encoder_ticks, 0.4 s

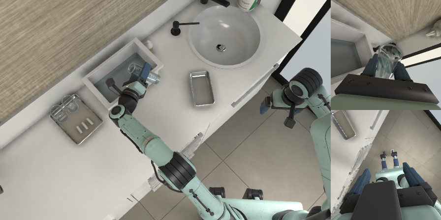R joints -46 22 4 60 -22 107 43, 297 14 317, 0 0 -100, 0 -100 0, 94. L joints 35 15 -11 83 88 58 113, 477 486 219, 94 -26 -21, -2 -67 74, 45. Torso joints 279. Camera -80 378 1343, 33 1 -94, 5 -100 1
1522,2296,2090,2734,1800,3262,2543,94,2443,2222,1921,2995,3047,2710,3334,45,279

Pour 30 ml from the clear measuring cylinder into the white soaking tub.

1522,2296,2090,2733,1801,3263,2542,94,2461,2323,1967,2839,3034,2675,3436,40,278
